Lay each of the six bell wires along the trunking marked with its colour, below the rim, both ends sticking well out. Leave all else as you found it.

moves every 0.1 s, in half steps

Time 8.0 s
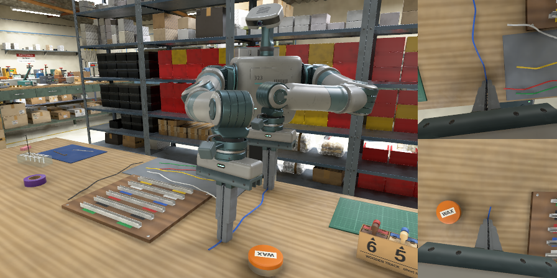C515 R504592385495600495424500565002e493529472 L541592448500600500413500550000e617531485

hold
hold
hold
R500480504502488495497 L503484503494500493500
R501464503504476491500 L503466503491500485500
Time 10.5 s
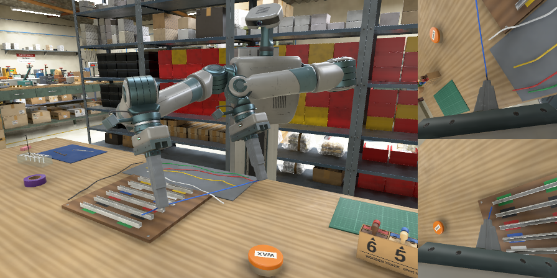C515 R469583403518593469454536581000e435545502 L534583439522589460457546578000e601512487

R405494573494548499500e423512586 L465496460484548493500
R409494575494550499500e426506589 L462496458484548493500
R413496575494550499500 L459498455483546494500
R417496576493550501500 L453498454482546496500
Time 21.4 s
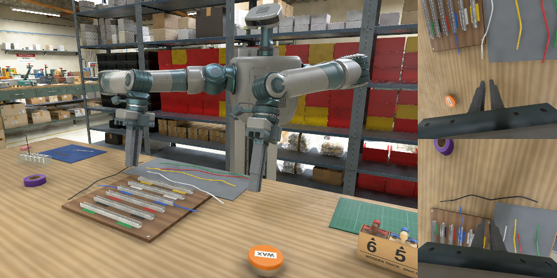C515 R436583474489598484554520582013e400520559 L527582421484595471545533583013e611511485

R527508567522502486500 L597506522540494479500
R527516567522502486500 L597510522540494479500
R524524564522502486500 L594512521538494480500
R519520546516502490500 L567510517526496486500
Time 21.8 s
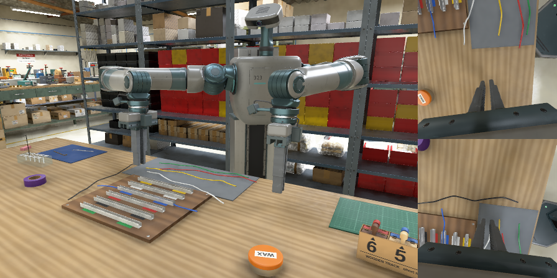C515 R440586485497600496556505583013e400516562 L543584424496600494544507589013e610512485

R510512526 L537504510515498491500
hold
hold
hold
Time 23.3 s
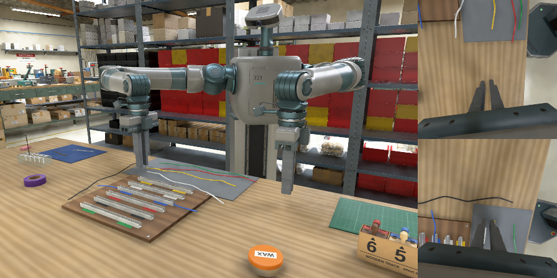C515 R441587488500600500556500583013e400517561 L548585425500600500544500590013e608513485

R541516473
R528520482500498500500
R512518492
R506516501
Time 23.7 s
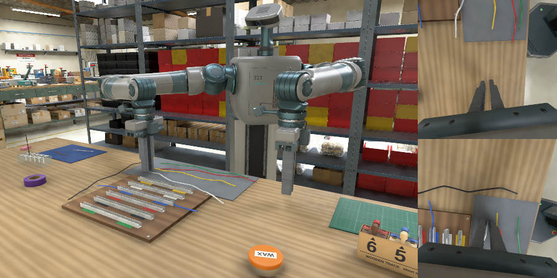C515 R447591483500600500555500584013e401525555 L547585425500600500544500590013e608513485

R504510502
hold
R502502501500500500497 L501498503
hold
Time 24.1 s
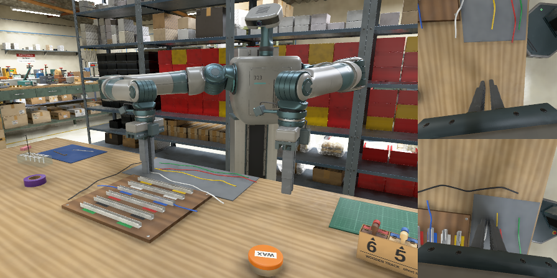C515 R447592483500600500555500584010e401526555 L548585425500600500544500590013e608513485

R502502501500500500497
hold
R501502503500500500497
hold
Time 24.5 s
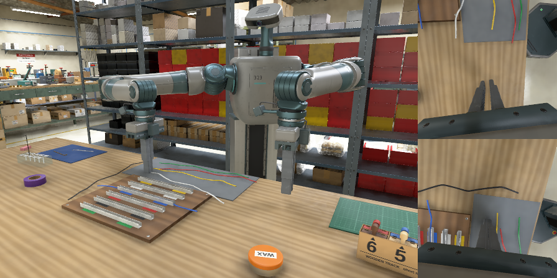C515 R447592483500600500555500584000e401526555 L547585425500600500544500590013e608513486

hold
hold
R508488497500496500500
R517476492500490500500
R530470483500480500500
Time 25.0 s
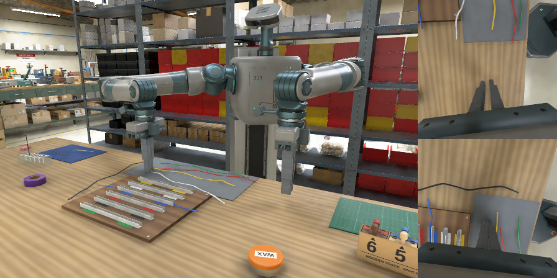C515 R448591482500600500553500585000e402527554 L547585425500600500544500590013e608513486

R540474479500470500500
R549484474500462500500
R551488470499458502500
R551492470499456502500
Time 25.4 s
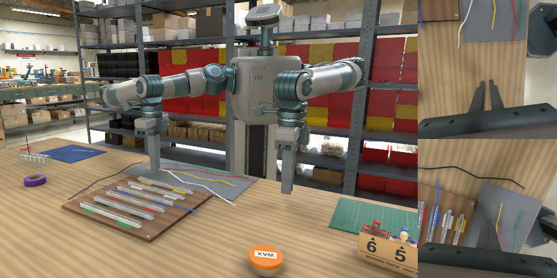C515 R455588478500600500536500593000e405535545 L547585425500600500544500590013e608513485

R552494469500460500500 L503500503
R552502469500472500500e533534438 L503504503
R548508467e531522442 L503510503
R547516464500498500500e529518447 L501514503
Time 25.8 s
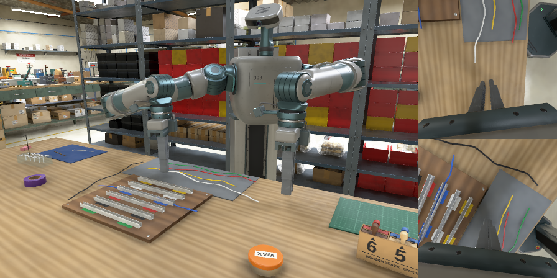C515 R463588473500600500518500598000e410541535 L547586425500600500544500590013e608513485

R542518466500504500500e530516450 L500516504
R529514476500506500500e519510467 L500512504
R517506488
hold
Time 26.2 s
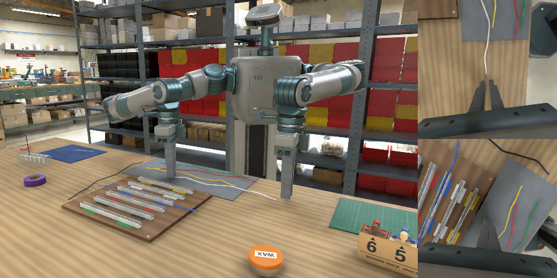C515 R468591468500600501520499598000e413543529 L547588425500600500544500590013e608515485

hold
hold
L480502515499504502500
L462508526499508502500
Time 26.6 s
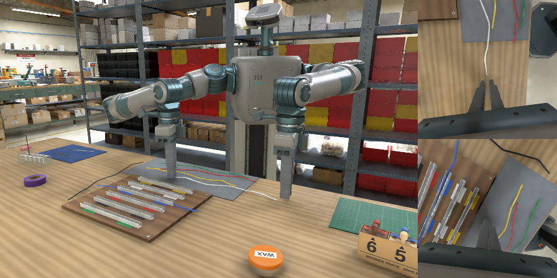C515 R468591467500600501521499598000e414543529 L546589426500600500545500589013e608515485

R501498503 L456514528500510500500
L470516522
L488518512
L498516505
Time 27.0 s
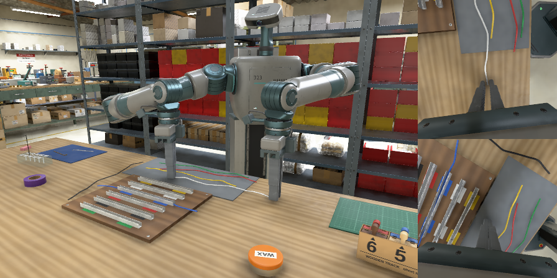C515 R468591468500600501521499598000e413543529 L541592429500600500548500588013e604516486

L503512503
hold
hold
L503500503500500500497
L503500503500500500496
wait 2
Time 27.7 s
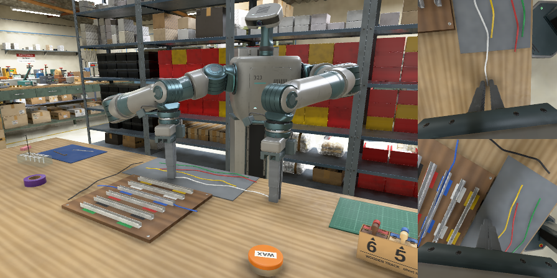C515 R468591468500600501521499598000e414543529 L541592429500600500548500588013e605517486

hold
hold
L503502503500500500497
hold
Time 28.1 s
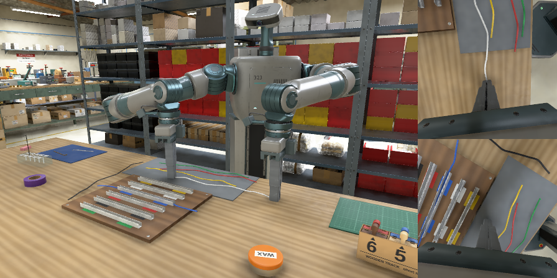C515 R468591468500600501521499598000e414543529 L541592429500600500548500588002e605517486

L501500503500500500497
hold
hold
hold
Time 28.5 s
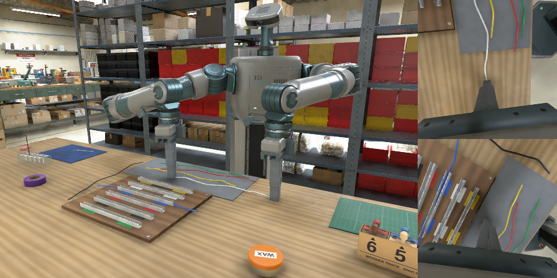C515 R468591468500600501521499598000e414543529 L541592429500600500548500588000e604517486

R499488502492514503500 L503486503494500504500
R499480502485528504500 L504472502488498508500
R498470504477536507500 L506460501480498511500
R499466508474534510500 L509456500474498514500
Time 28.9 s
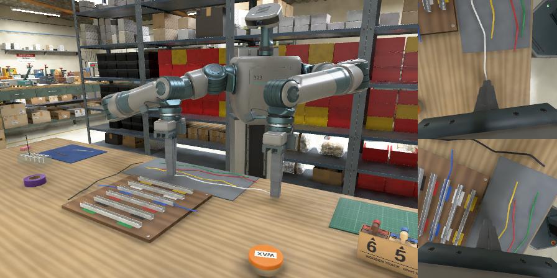C515 R468588468497600492534508594000e412542531 L541589429496600493547508588000e610514485

R494466508468530512500 L510460498468498516500
R493468506467524514500 L510466498468498518500
R496476505475514511500 L509476500476500513500
R497486503486508507500 L508486501
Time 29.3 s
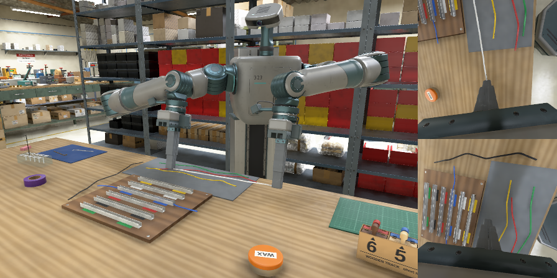C515 R467583468489597477544526586000e410539534 L542583429487596476545527585000e624509484

hold
hold
L505498498
hold
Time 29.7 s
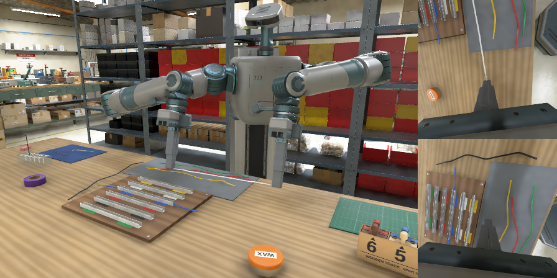C515 R467583468488596475545527585000e410539535 L542583429487596476545528585000e626509484

R477496503495500506500 L485496493492500503500
R440496497481502513500 L446496484480502511500
R404494494469504519500 L410494476468502516500
R384494493463506523500 L387494473460504519500e445506501
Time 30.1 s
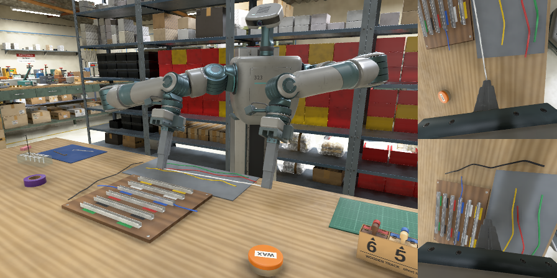C515 R458583467482592465544540580000e406535542 L532583426480592466544539581000e623509484

R380494494462506525500 L381494472458504520500e437512502
R381496492462506526500 L384496471457504522500
R383498491460506526500 L389500469459504523500
R387500492460506526500 L391502470459504523500
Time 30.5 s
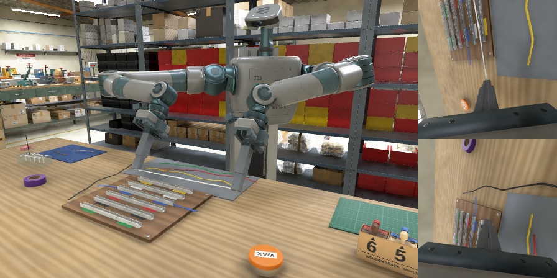C515 R439583465469578446540562567000e400522559 L511583422468578447540562568000e614512485

R395504494465506524500 L398506473462504520500
R405510496473506521500 L408510476468504516500
R427512497482504516500 L430510479477502512500
R453508501 L462508487
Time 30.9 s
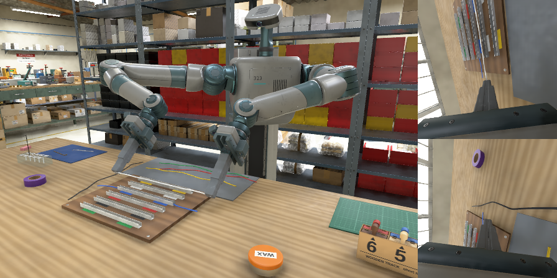C515 R425585463460566436535575556000e399511567 L496584419459566437535575556000e604520486

R479502503496502505500 L488502492
hold
hold
hold
R495504502 L504504495
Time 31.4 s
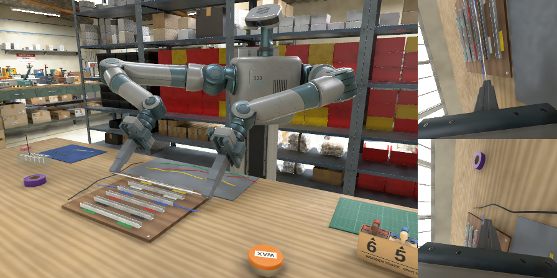C515 R423584464460564435535576554000e399510568 L495584418459564436534577555000e602521486

R496510500 L503510497
R496516500 L503516497
R497520501 L503520497
R497522503 L505522498
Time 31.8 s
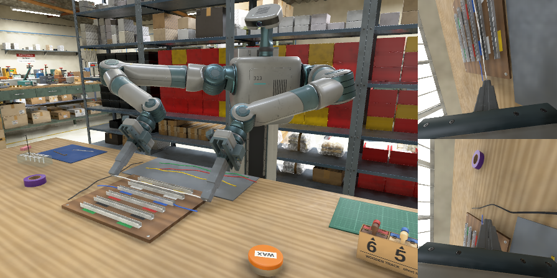C515 R423586463460564435534577554000e399512567 L494586418459564435534577555000e601523487

R498520504 L505520498
R498514504
L505506498
hold
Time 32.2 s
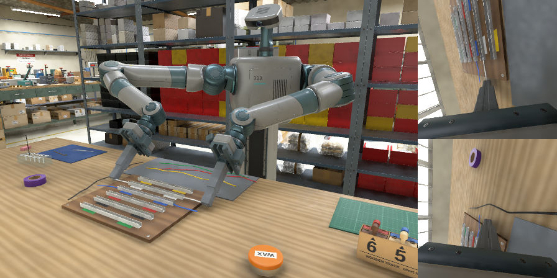C515 R423590463460564435534577554000e399513566 L494589418459564435534577554000e601525487

hold
hold
R497494503502500501513 L504494500500500500513
R497490501 L504490500
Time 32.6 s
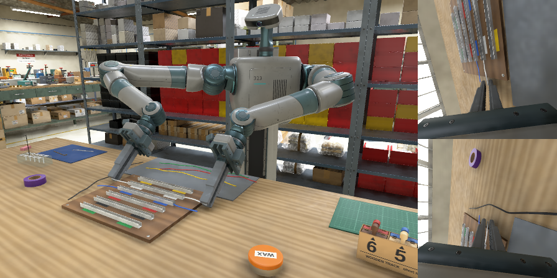C515 R423590463460564435534577554010e399513566 L494589418459564435534577554009e601525487

R499490502 L506492501
R502492505 L506492505
R512480521 L515480520501500498500
R524466539505500498500 L526466538504500495500
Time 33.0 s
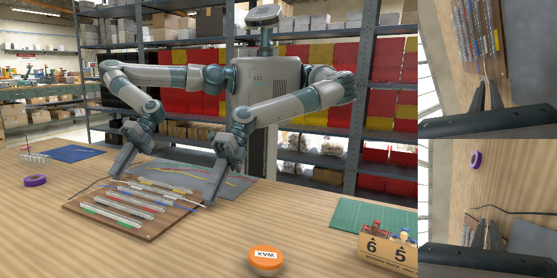C515 R424588465460565436534576555013e399512567 L496588419459565436535576555013e603524486

R531458552511498494500 L538458548510502492500
R530462555518498489500 L541462550518506489500
R526474554527496484500 L542474548525508483500
R521484549533496480500 L540484542531510479500
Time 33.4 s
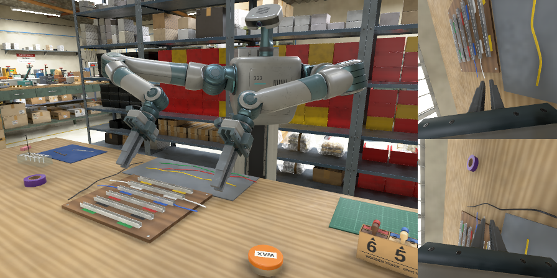C515 R428582473465574443538567564013e400504572 L502582427462574444541568561013e609515485

R522492548536496479500 L538490542536512475500
R521498549537496477500 L538496542537512473500
R521502549539496478500 L540500542537514473500
R522502548539494478500 L540504542537514473500
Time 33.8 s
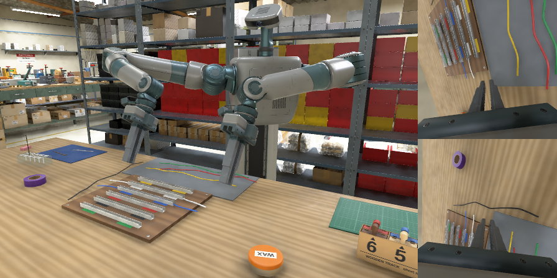C515 R431582480475587457543550575013e401499575 L508582433470587460553550568013e608509486

R522504548539494478500 L540504542535514472500
R522504548539494478500 L540506542535512472500
R521506549539494478500 L540506542533512471500
R522510548540494479500 L540510542534512469500
